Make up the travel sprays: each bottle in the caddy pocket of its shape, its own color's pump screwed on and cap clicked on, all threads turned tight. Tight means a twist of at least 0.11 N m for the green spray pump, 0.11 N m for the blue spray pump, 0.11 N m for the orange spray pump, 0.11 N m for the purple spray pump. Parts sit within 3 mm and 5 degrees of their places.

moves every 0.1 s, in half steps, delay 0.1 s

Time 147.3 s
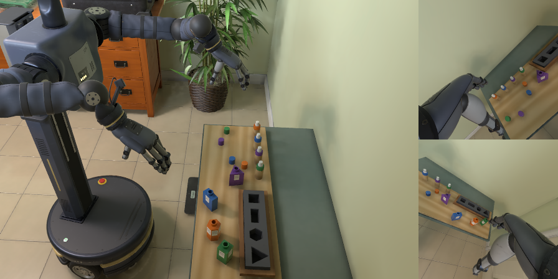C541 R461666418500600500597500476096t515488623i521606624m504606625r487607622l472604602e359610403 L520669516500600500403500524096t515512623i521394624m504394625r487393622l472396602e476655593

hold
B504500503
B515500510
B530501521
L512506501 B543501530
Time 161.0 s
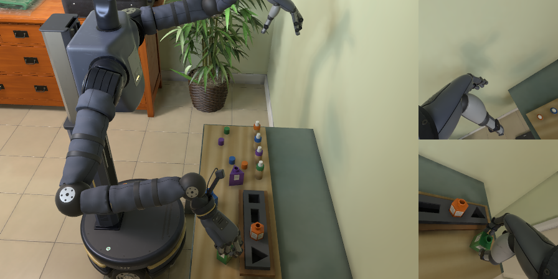C541 R515723390500600500580500440038t515520625i524572626m506573625r490540566l478540560e415684400 L565632544500600500400500503096t515512623i521394624m504394625r487393622l472396602e507632600

R498506500t500504500m500495500
Rt500500499i500498500m500499500
Rt501510497i499494498m500496498r500500499l501500499
R500500500t502520495i499489497m500492497r500500497l501500497
Rt502525493i498488496m500489496
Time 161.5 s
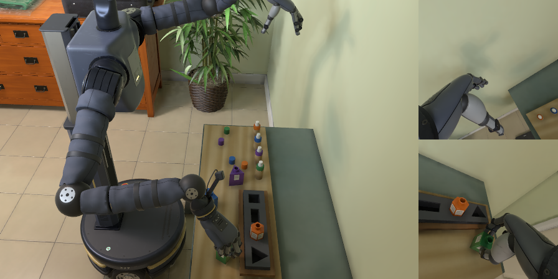C541 R515725390500600500580500440030t515524624i524568625m506569625r490541566l479540559e414684400 L565632544500600500400500503096t515512623i521394624m504394625r487393622l472396602e507632600

R500496500t502525492i498487496m499489496r500500497
R500484502t502524493r500500497l500500498
R504468507498498500500t502522494i499488497l501500498
R514452528498490500500t502520494m500490497r500500497l501501498
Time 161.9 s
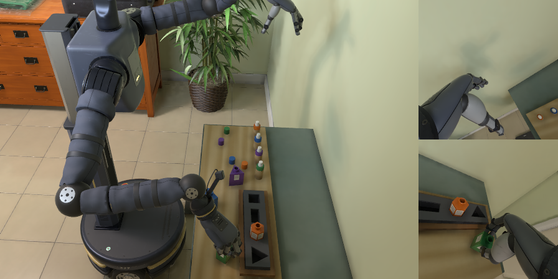C541 R515722390500600500580500440028t515525624i523568625m506569624r490540562l479540556e415683399 L565632544500600500400500503096t515512623i521394624m504394625r487393622l472396602e507632600

R528446551500482500500t502519495i499490498m500492498r500500497l500501498e529466481
R539464573500476500500t501516496i499491498m500493498l500500498e539466481
R548484588500472500500t501514497i499492498m500494498r500501497l500500498
R551494593502468500500t501511497i499493498m500495498l500501498
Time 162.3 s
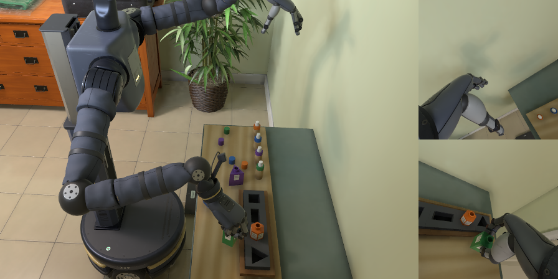C541 R521714403499600499588500453029t515525624i524568625m506569625r490540559l479540553e424677396 L565632544500600500400500503096t515512623i521394624m504394625r487393622l472396602e507632600

R549496592502468500500t501510498m500495499
R549496594502468500500t501510498i499494499m500496499r499501499l500501499
R549496594502468498500t501512498m500495499
R549498592500470500500t501513497r499501499
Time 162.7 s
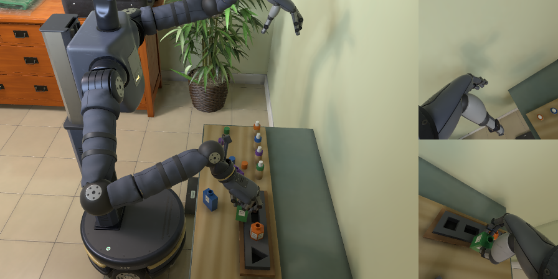C541 R532713423499600499597501475029t515524624i524568625m506569625r490542557l478541551e438683400 L565632544500600500400500503096t515512623i521394624m504394625r487393622l472396602e507632600

R545502582500472500500r500501499
R531508559502480500500t501511497
R516512535502488498500t501509498
R507508515m499495498r500501500
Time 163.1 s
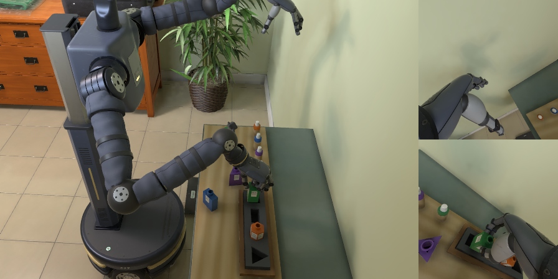C541 R540714438499600499600501492029t515525624i524568626m507569625r490542556l478542551e447688405 L565632544500600500400500503096t515512623i521394624m504394625r487393622l472396602e507632600

R501502504500498500500
Rt501510498
R500500500
Rt501512497
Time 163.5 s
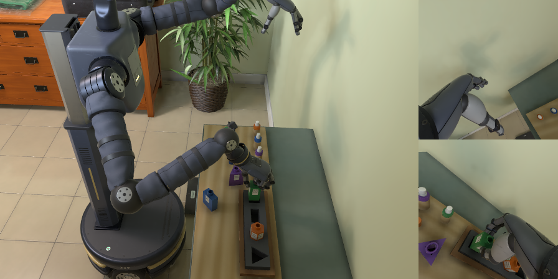C541 R541715440499600499600501495029t515524624i523568626m506569625r490543556l478542551e448689406 L565632544500600500400500503096t515512623i521394624m504394625r487393622l472396602e507632600

R500500498502504498500
R502502498503506497500
R502506500502504500500i500493498m500495498
R502508500
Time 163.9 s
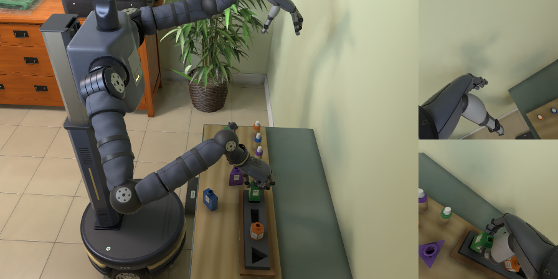C541 R541716440500600501600500492029t515524624i524568626m506569625r490543556l478542551e447690406 L565632544500600500400500503096t515512623i521394624m504394625r487393622l472396602e507632600

R500508500500502500500t501513497m500494498
R500510500t501514497i499493498
R500514502t501515497
R498518500i499492498
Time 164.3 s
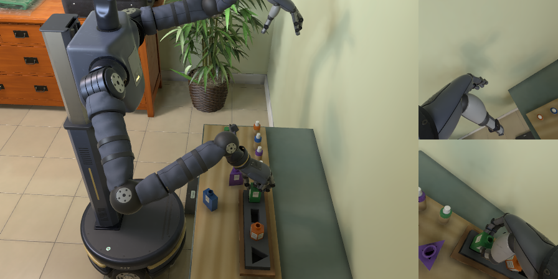C541 R542718440500600501600500491029t515524624i524568625m506569625r490543556l478542551e447691407 L565632544500600500400500503096t515512623i521394624m504394625r487393622l472396602e507632600

R498520500
R500520500
R500518500
R500512500t501513497i499493498
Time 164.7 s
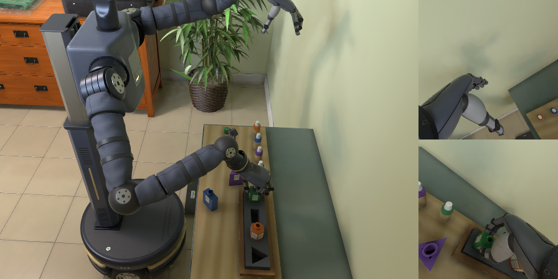C541 R541723440500600501600500491029t515524624i524568625m506569625r490543556l478542551e446692407 L565632544500600500400500503096t515512623i521394624m504394625r487393622l472396602e507632600

R500506500t501512498m500495499
hold
Ri499494499
Rt501511498
Rt501508498i499496499m500497499
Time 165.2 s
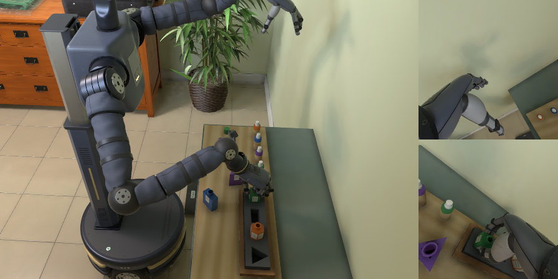C541 R541724440500600501600500491029t515524624i524568625m506569625r490543556l478542551e446692408 L565632544500600500400500503096t515512623i521394624m504394625r487393622l472396602e507632600

Rt500503499i500498499m500499499
R500498500t500499500i500500499m500501500
Rt500498500i500502500m500502500
R500496500t500497500i500503500m500503500
R500486500t500496500i500504500m500504500
R498472502t500494500i500507500m500506500r500498503l500499501
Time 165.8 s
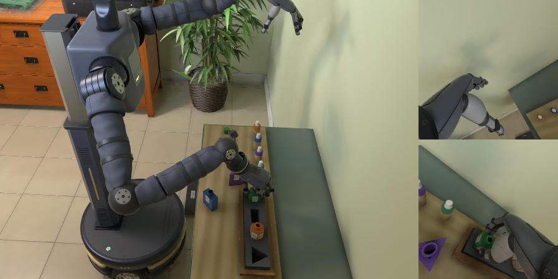C541 R541723440500600501600500491035t515521624i524571625m506572625r490543556l478542551e446692407 L565632544500600500400500503096t515512623i521394624m504394625r487393622l472396602e507632600

R491460516500506500500t500496500r500497504l501498505
R481454535500512500500r500498507l500499504
R468470558500520500500t500497500i500503500m500503500l500499503
R457490577498528500500r500499503l500500502
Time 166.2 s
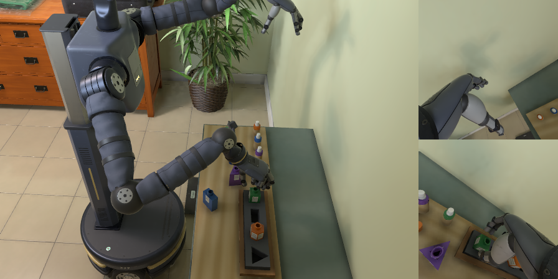C541 R539714445501600501599499485046t515517624i524577625m506577625r490540562l478540555e449693409 L565632544500600500400500503096t515512623i521394624m504394625r487393622l472396602e507632600

R456502581498528502500r500500502
R461504574500526502500r500500502l500500502
R473510553500518502500r500500502
R484514530500510500500l500500502
